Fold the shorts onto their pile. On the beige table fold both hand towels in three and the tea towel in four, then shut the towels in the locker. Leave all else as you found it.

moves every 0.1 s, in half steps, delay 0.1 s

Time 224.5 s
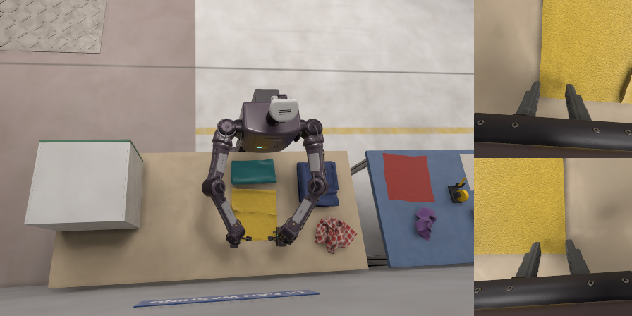C570 R547960278514599509503509400036e510848330 L609960279486599509498491600037e643851335

R500524504 L500524500
R498518504 L500518504
R500512504 L503512506
R500508504 L504508504
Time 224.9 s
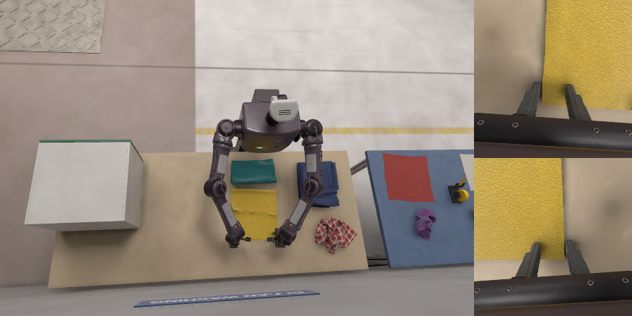C570 R546965278514599509503509400036e512853330 L609965278486599508498491600037e639856336

R500504504 L502506504
hold
hold
R501504506500500500492 L503506508500500500493
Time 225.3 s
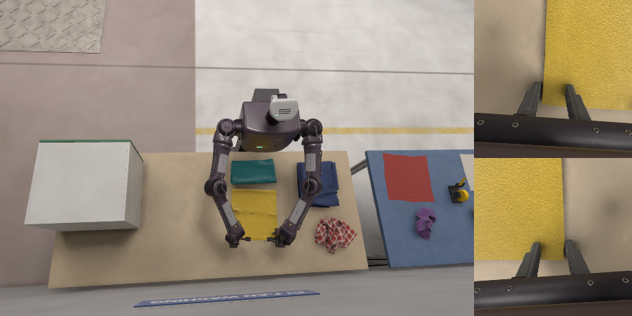C570 R546965278514599509503508400036e513854330 L609965278486599508498492600036e638857336

R501504508500500500490 L503506510500500500490
R501504512502500500490 L503506512502500500490
R501504514 L501506514502500500490
R500504516 L502504516502500500490
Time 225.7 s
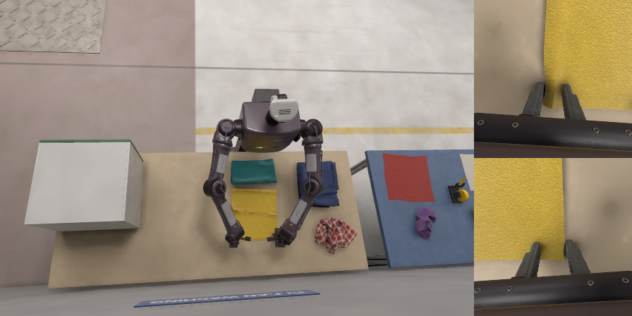C570 R547965278514599508503508400032e511854331 L609965278486599507498492600027e639857336

R499502514502500502490 L502504518502500500490
R499502514502500502490 L502504518502500500490
R501502514500500500490 L502504518
R499502514 L502504518
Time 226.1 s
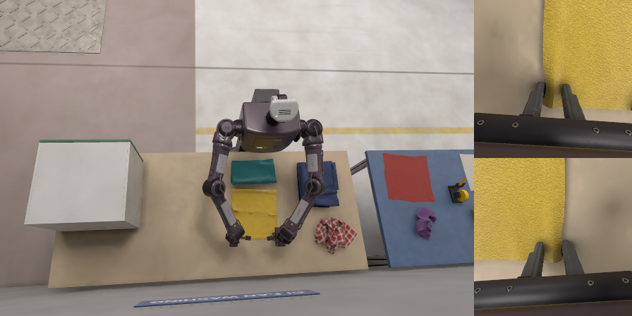C570 R547965279513599509503508400024e510853331 L609965280486599508498492600019e641856336

R499502510500500500491 L501504514500500500492
R499502508502500500492 L501504512500500500492
R501502508500500500495 L501504508
L501504508
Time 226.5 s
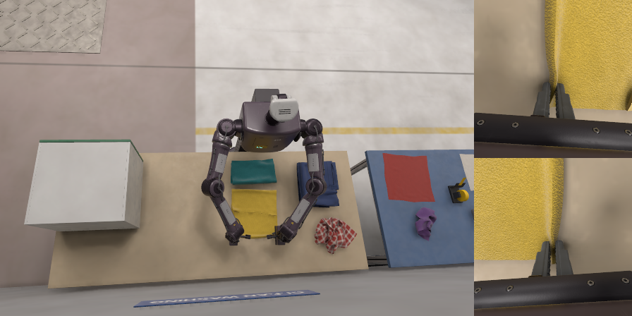C570 R546965281514599509503509400005e509853331 L609965282486599508498492600008e643855336

hold
hold
R501486506 L501486510
R499468508498500500500 L501468510498500500500
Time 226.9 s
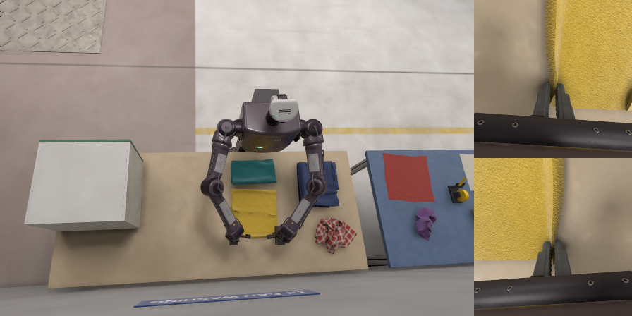C570 R546965281514599509503508400005e508853331 L609965282486599508498492600008e643855336

R499456508496500500500 L503456508496498500495
R499452512494500501500 L501454512494500501500
R500452516492500501500 L502454516492500501500
R500452522490500499500 L502452524490500499500
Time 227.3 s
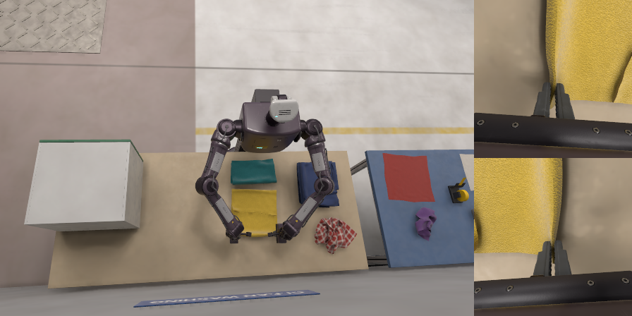C570 R546956283514599505503505400005e501847332 L609956284486599504498495600006e651849336

R501450534486500499500 L503450534486500499500
R502450544484500500500 L502448544484500500500
R501454552482500500500e446470527 L501454552482500500500e556464521
R501462556484500500500e452476529 L501462556484500500500
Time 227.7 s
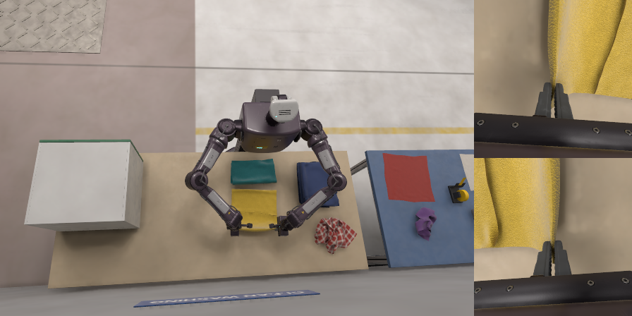C570 R546945290514599494503494400005e489840336 L609945291487599493497507600005e665841340

R502470560486500499500e458486528 L501470558486500499500
R502476560486500499500e462492528 L501476558486500499500
R502482560486500499500e468492525 L502482560486500499500
R500486564488500499500 L502486564486500499500
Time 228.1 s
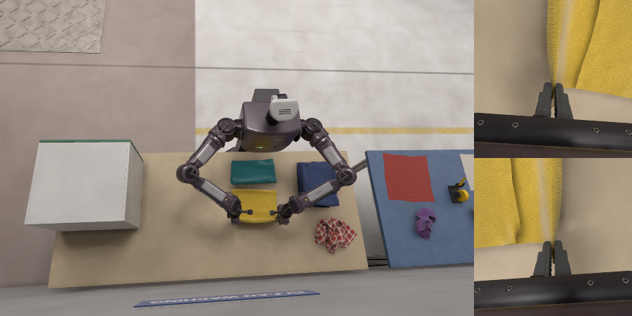C570 R546939303515597483503482402004e478836343 L609939304487598482497518598005e675835345

R500490566486500499500 L502490564486500501500
R500498566486500501500 L500498564488500499500
R500508566486500501500 L500508564486500499500
R500516564486500499500 L500518564486500499500
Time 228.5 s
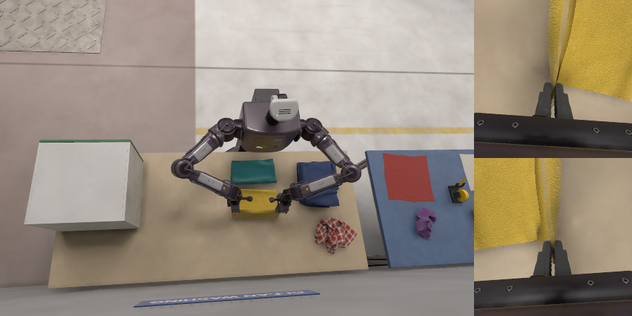C570 R546938317515595473502472404004e471836349 L609938317488595472497528596005e681835350

R502524562484500500500 L502524564486500499500e506520503
R502528560484500500500e480544524 L502526560484500500500
R501528554486500499500e477552532 L501528552484502500500
R501528548488498499500e476548538 L500528546486502499500e509542509
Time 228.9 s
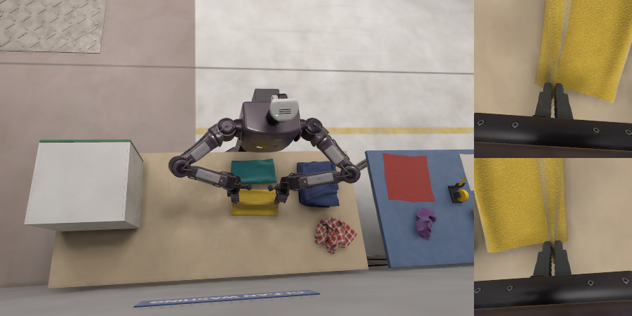C570 R546944330515591462502462408004e467843353 L609944331488591461498539592005e683840351

R502528542488498499500e477542538 L500528542488500501500e516548519
R502530538488500499500e483538534 L500532540490500501500e516548521
R503532536488500499500e490534525 L501534534490500499500e512544517
R503534532488500499500e503534510 L501534532488500499500e501530506
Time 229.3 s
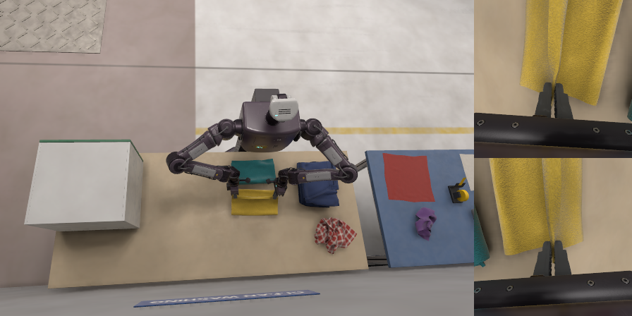C570 R547950339516588455502454411004e463853361 L608950339488588454498546589005e686850354

R500536526488500499500e516536495 L501536528488500501500e485518491
R500536520488500499500e523540486 L502534520490500501500e470510477
R499522510 L503520510492500501500e474504480
L500506502496500500500e489500491
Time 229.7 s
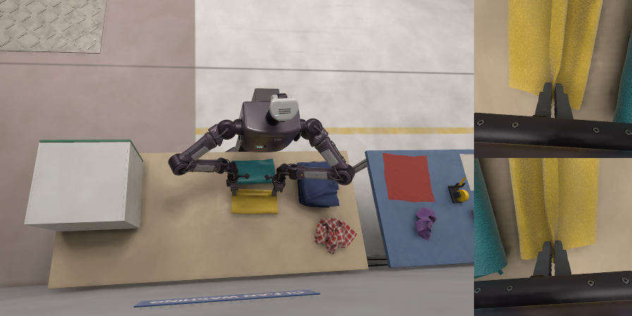C570 R546958345516585449502448415004e465861361 L609958345489585448498552585005e683855353

hold
L500498502
hold
R500498502498500500500
hold
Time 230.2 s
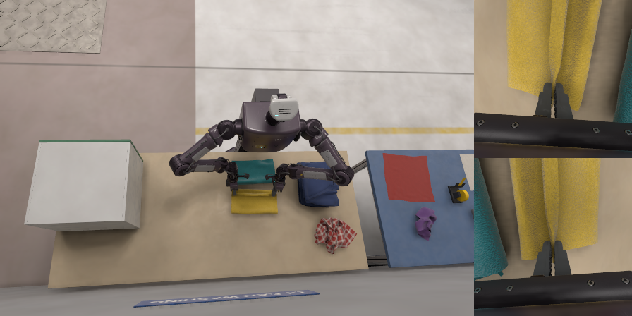C570 R546958345516584448502447415004e466862361 L609958344489584447498553585005e681855352

R500500502 L500498500
hold
hold
L500500502
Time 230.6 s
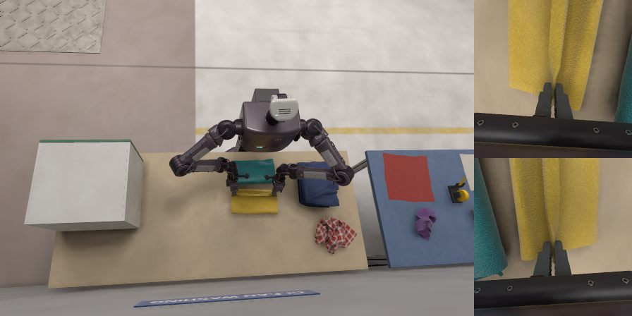C570 R546958344516584448502447415004e466862360 L609958344488584447498553585005e682855352

hold
R500498504502500500510 L500498502500500500510
R501498506504500500506e488500517 L501498506504500500506e520510518
R501498508504500500514e484502524 L501498510506500499514e529516529
R501496514506500499500e486502523 L501498512506500501500e525518532
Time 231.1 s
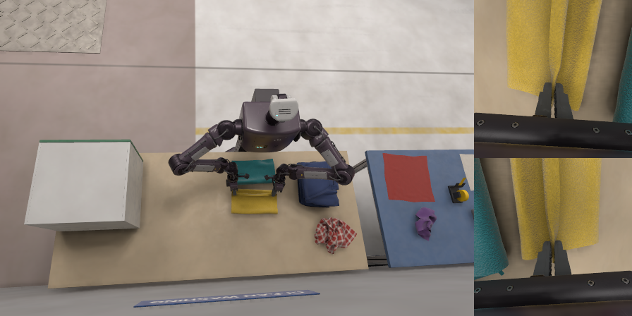C570 R546958345516585450502449414006e465862362 L609958345489585449498551586005e683856354

R500496522506500501506e486502523 L500498520506500501515e525518530
R499498530508500501500e487506527 L499498528506500501500e525522534
R499498536508500499510e485506532 L499496534508500499511e521522530
R500498538508500499500e487508531 L502496538508500499500e514516525
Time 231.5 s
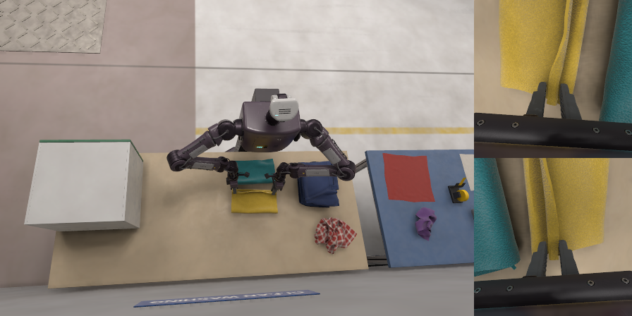C570 R546958350516588454502454411021e462863367 L608958349488588454498546589022e689860361

R501496532510500499503e489502527 L497496532510500501500e514516525
R502494522512500501500 L496496522512500501500e519522532
R503488514514498499504 L499490512514500501506
R501480506516498500500 L502480504516500500500
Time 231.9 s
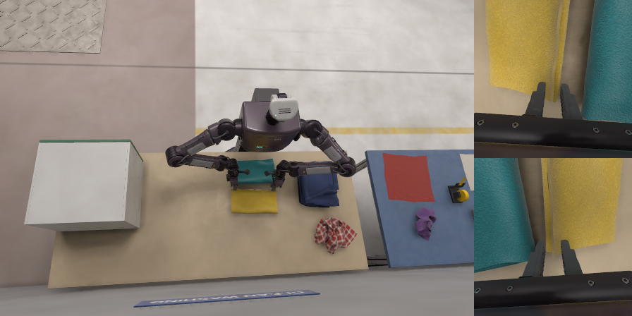C570 R547957355516591462502461408028e459863373 L608957355488591461498539592027e692864367

R500474502516500500500 L502472500516500500500
R498468500516502500505 L504468500516500500505
R496456498520500502500 L502458500520500500500
R498446498522500502509e525488447 L502446498522500500509
